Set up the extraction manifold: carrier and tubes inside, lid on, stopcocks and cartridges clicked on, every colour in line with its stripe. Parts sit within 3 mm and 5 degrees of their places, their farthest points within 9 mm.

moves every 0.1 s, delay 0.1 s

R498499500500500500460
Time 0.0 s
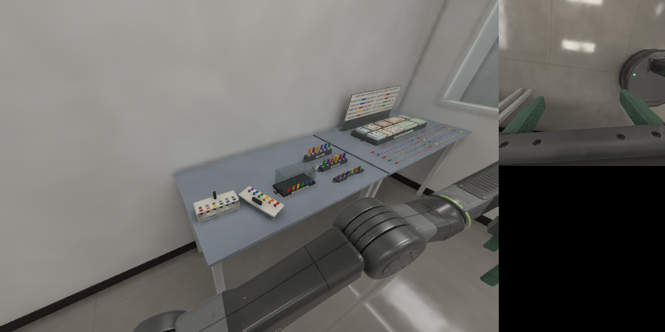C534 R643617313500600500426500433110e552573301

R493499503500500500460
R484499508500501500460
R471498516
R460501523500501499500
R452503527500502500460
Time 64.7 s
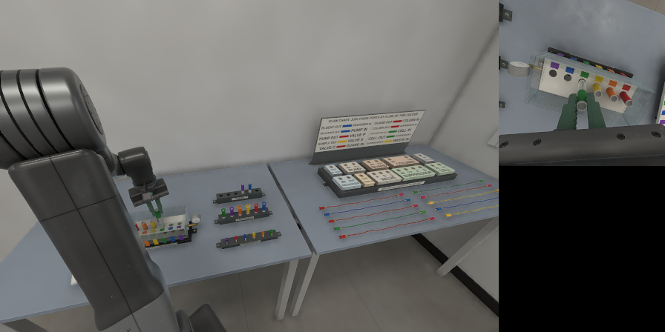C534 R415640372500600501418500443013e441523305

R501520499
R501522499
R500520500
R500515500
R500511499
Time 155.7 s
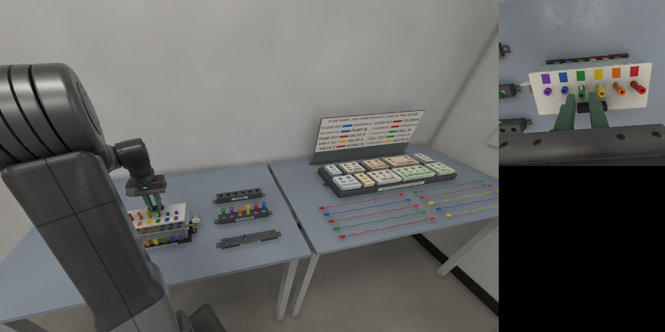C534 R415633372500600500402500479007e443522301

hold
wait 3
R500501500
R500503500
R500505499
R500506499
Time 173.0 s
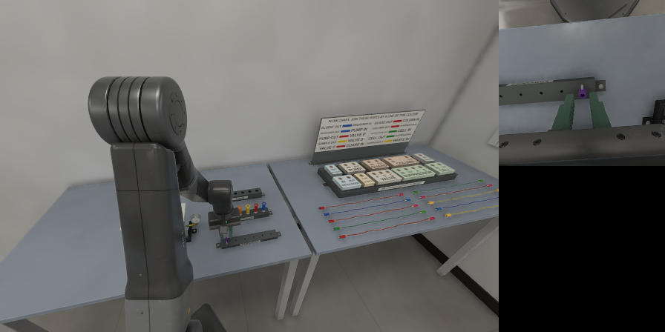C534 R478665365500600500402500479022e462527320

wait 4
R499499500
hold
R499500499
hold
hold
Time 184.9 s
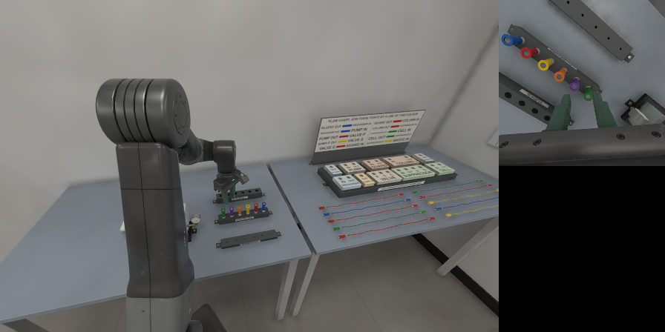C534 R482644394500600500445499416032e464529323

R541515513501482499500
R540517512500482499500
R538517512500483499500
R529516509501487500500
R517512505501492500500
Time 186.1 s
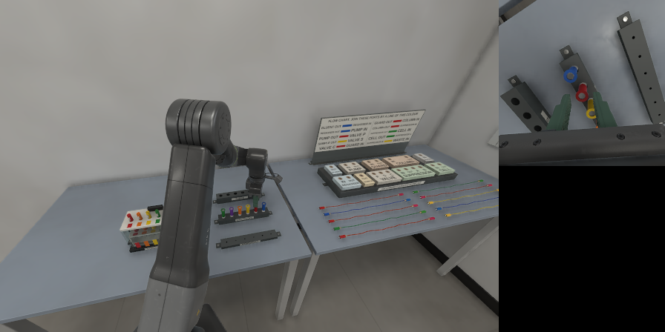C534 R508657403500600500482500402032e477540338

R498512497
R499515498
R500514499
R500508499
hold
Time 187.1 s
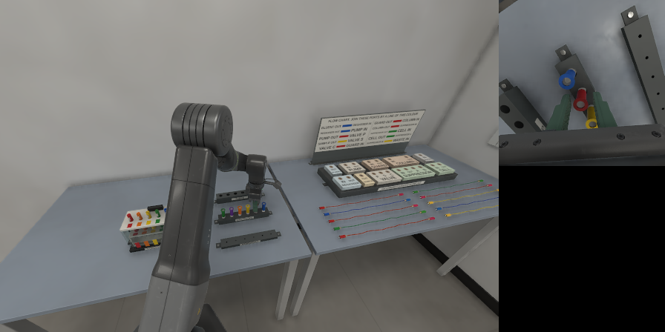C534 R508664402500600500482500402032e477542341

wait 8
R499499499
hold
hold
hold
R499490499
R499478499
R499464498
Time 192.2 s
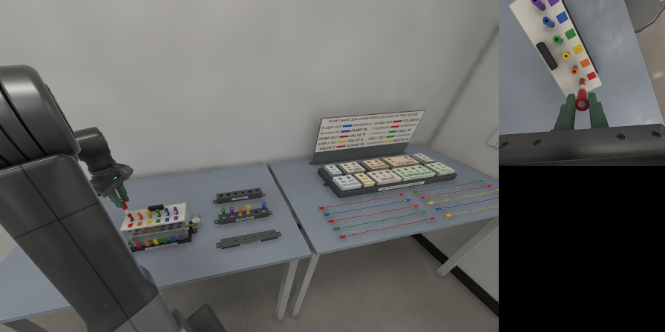C534 R392622367501600501483501402018e437522297

R501506499
R501508499
R501511499
R500513499
R500515499
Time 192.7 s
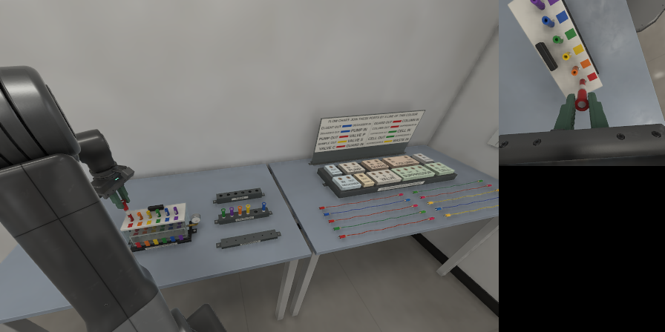C534 R392624368500600502483502402018e437522298

hold
hold
R500507499
R500503499499500500500
R501501499
R501500499499500500514
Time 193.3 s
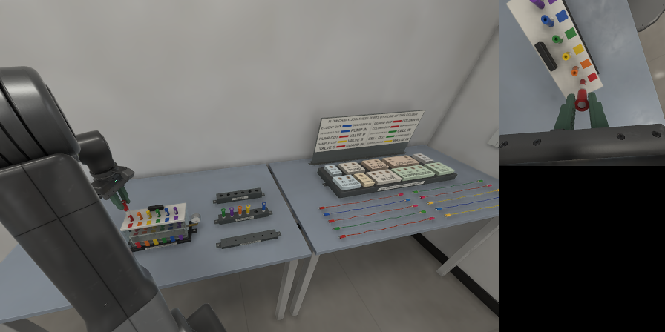C534 R392624368500600502483502402018e436522298

hold
hold
hold
hold
hold
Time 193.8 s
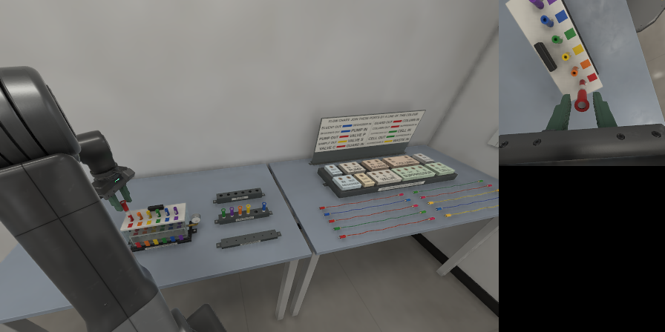C534 R392625367500600501483501402032e437522298

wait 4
R501490499
R502480500
R507476501
R513479503
R527489508
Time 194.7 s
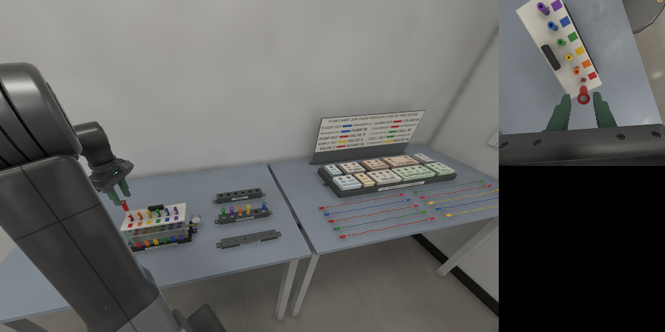C534 R394617368500600501483501402032e439521296

R541501512
R549510515
R551514515
R551517515
R550519515
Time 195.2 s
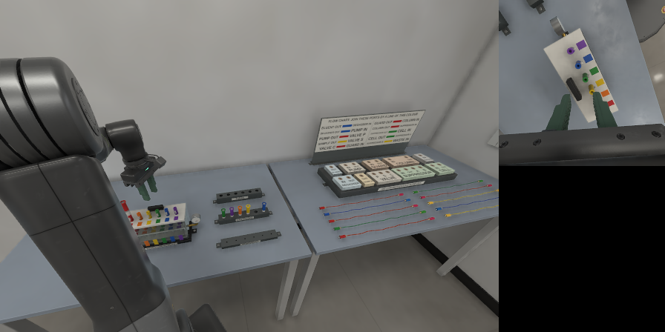C534 R416620375500600501483501402032e446520297

R550520515
R549520516
R549521515
R549522515
R548523515
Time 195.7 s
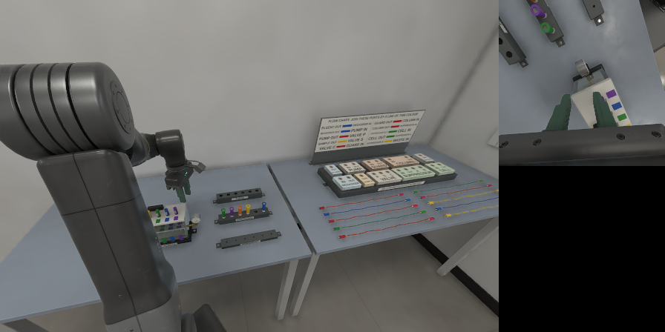C534 R443631384500600501483501402032e451522305

R548523515500500500500
R548523514
R548523514
R547524514
R546525514
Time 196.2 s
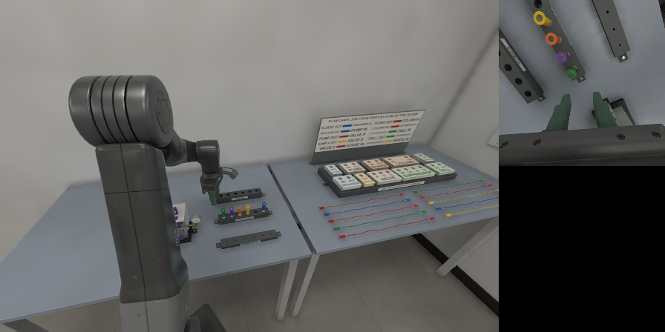C534 R468644392499600500483500402032e457527318

R545524514
R542523513
R532519509
R520514505
R509506502
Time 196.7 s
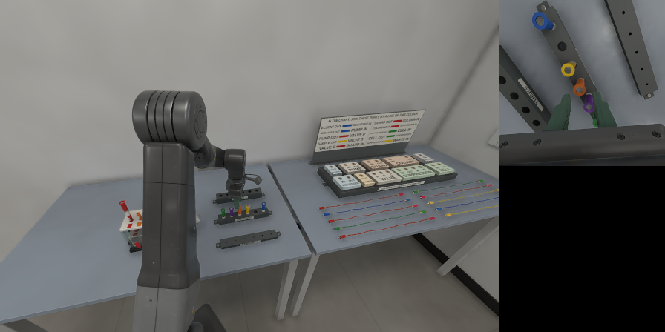C534 R489656398499600500483500402032e467535332

hold
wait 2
R500500499
hold
R499500499
hold
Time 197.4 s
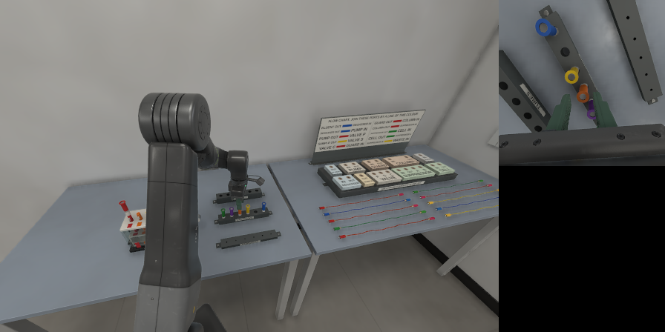C534 R490657399500600501483501402032e468536334

hold
hold
R499506498
R498512497
R498515497
R499514499
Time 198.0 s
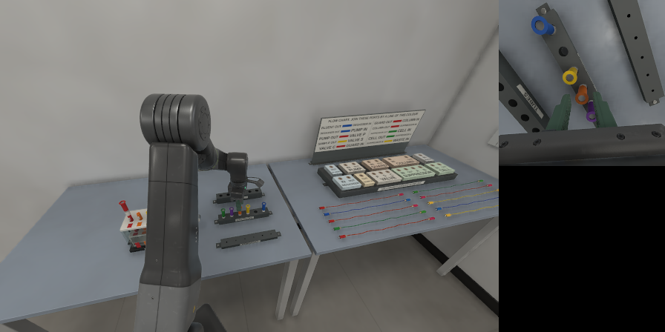C534 R490660399500600500483500402032e468537335

R500509499
hold
hold
R499498499500500500468
R499499499
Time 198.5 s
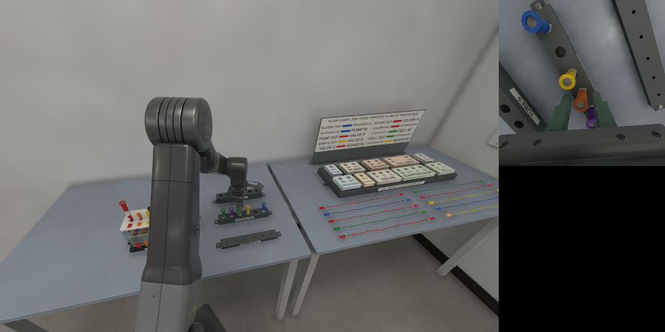C534 R490664399500600500483500402032e468539338

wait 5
R500499499
hold
hold
hold
hold
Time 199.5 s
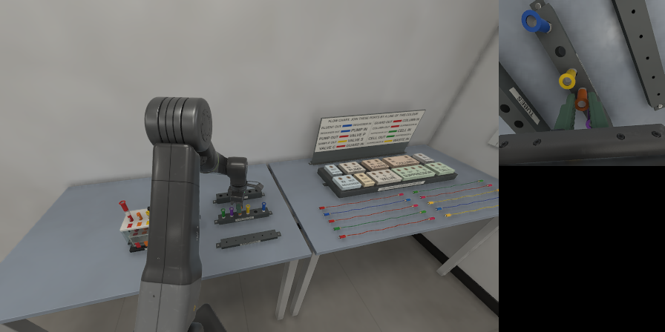C534 R490664399500600500483500402018e468539338

hold
R500498499
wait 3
R499490499
R499478499
R498463498
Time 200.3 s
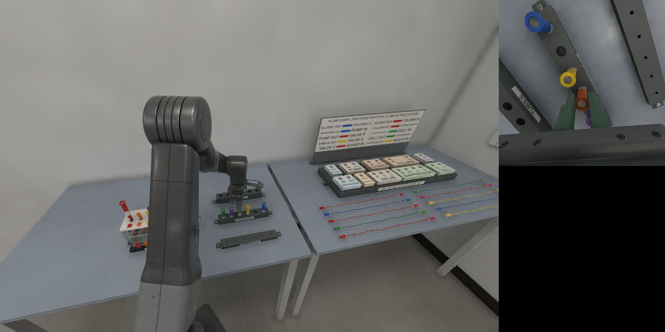C534 R489661399500600500483500402018e468538336

R496453497
R487450494
R477452491
R467458489
R460464487
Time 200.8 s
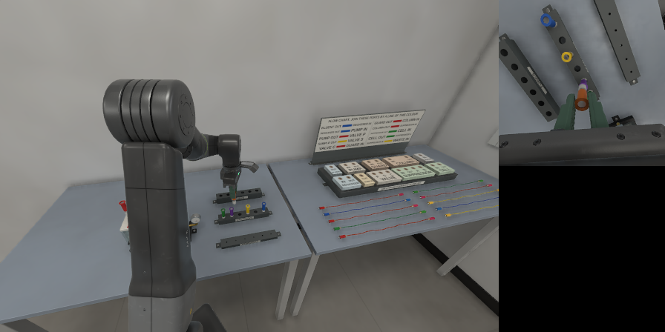C534 R482637396500600501483501402018e464528322

R456470485
R453474483
R451479483
R450482483
R449485482501500500500
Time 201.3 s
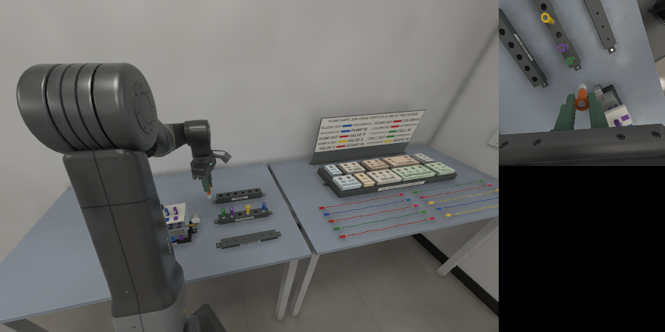C534 R458623389500600501483501402018e457522307

R449487482
R448489482
R448491482500500501500
R448493482
R448494482
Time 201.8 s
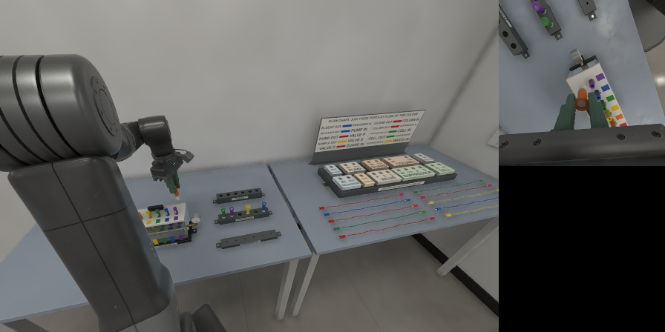C534 R431617379501600502483502402018e451519297

R448497483
R448499483
R453502484501500501500
R461505486
R476509491
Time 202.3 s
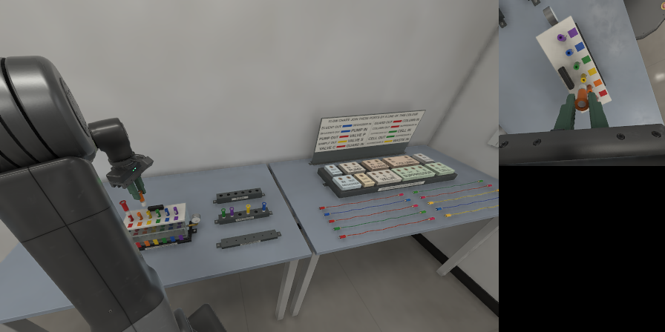C534 R405617370500600503483503402018e445520295

R489511496
R497507499
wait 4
R501500500
hold
hold
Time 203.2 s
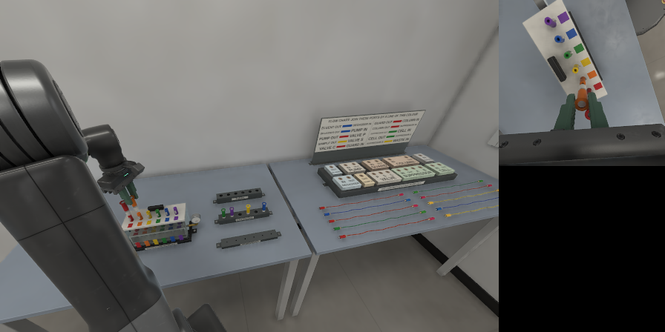C534 R400620369500600503483503402018e442521296

R501499499
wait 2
R501502499
R501504499
R500505499
R500505500
R500505500
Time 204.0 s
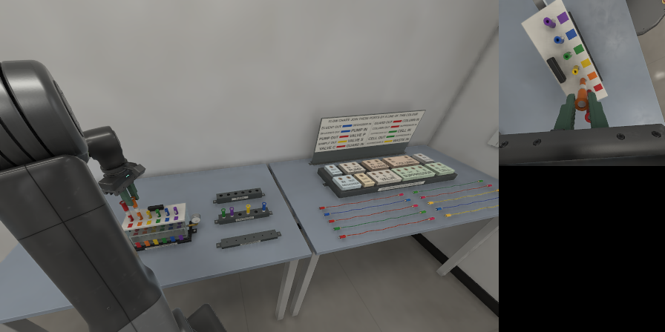C534 R400622369500600503483502402018e441521296

R501506499
R501508499
R501510499500500499500
R501513499
R501514499
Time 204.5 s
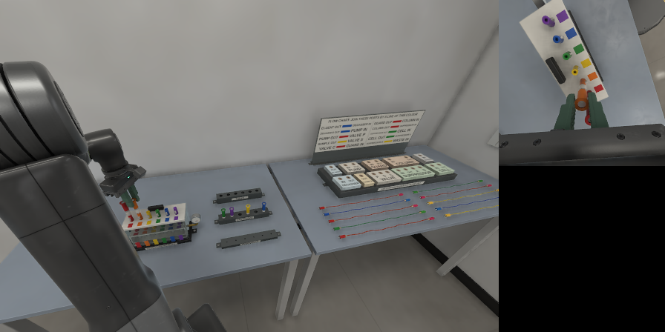C534 R400624369500600503483503402018e440521297

R501514499
hold
hold
R501506499
R501503499
R501501499
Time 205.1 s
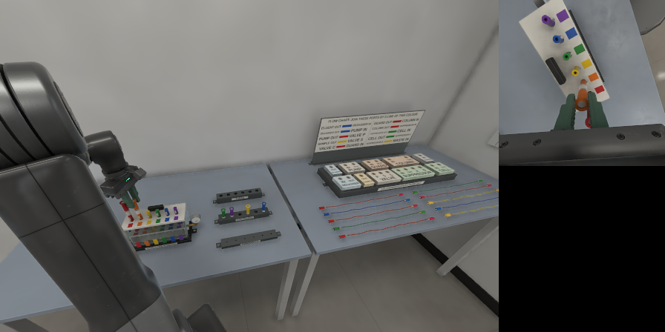C534 R400625369500600504483504402018e440521297

R501500499499500500514
hold
hold
hold
hold
